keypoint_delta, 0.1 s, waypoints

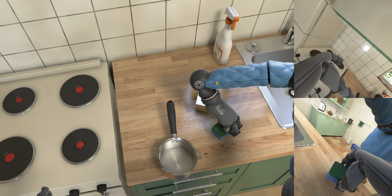R 251 819 450, 19 98 1, 58 -10 -81, 49, tips 17 12 124, 26 78 125, 6 77 125, -13 40 66. L -198 525 103, 54 22 81, 84 -9 -53, 96, tips 17 13 122, 29 -106 124, 6 -107 125, -18 -107 121. Camera 894, -5 81 58, 100 6 0

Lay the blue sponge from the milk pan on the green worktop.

R506548504504499497496501503t500501500i500499500m500499500r500500499 L500500500499500500499500500
